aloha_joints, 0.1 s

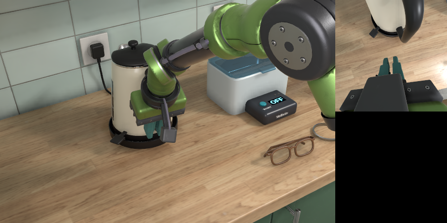R joints 14 29 -25 98 -3 37 3, 421 -312 131, 26 -34 -91, -79 -62 1, 12. Camera 191 297 615, 25 -79 -56, -96 -28 -4
[0.245, 0.500, -0.434, 1.703, -0.049, 0.654, 0.060, 0.13]

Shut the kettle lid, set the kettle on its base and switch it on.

[0.124, 0.610, -0.509, 1.640, -0.055, 0.581, 0.285, 0.08]
